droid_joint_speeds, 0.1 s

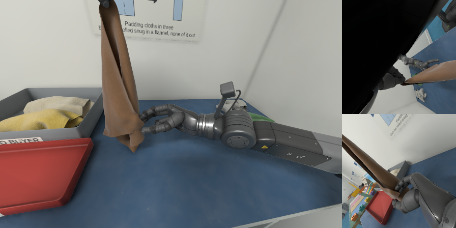R joints 119 54 -89 119 -96 13 -85, 539 -5 928, -17 96 -21, 99 17 0, 28, tips 15 25 124, 24 68 126, 6 69 126, -10 40 66, -21 39 60. L joints 147 6 -50 19 126 -116 -109, 569 49 1177, 37 -62 -69, 86 51 0, 0, tips 15 -48 124, 25 -48 125, 6 -51 127, -10 -43 56, -22 -42 51. Torso joints 66. Base. Head -10 12. Camera 286 -17 1129, 81 -17 -56, -16 -98 7

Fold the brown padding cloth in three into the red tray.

[0.05, -0.05, -0.10, -0.04, 0.75, -0.07, -0.74, 0.70, 0.000, 0.000, 0.000, 0.000, 0.000, 0.000, 0.000, 0.000, 0.000, 0.000, 0.000, 0.000, 0.000, 0.000, 0.000, -0.03, 0.02, 0.00, 0.06, 0.01, 0.02, 0.02, 1.00, 0.000, 0.000, 0.000, 0.000, 0.000, 0.000, 0.000, 0.000, 0.000, 0.000, 0.000, 0.000, 0.000, 0.000, 0.000, 0.003, 0.000, 0.000, 0.00, 0.00, 0.00]
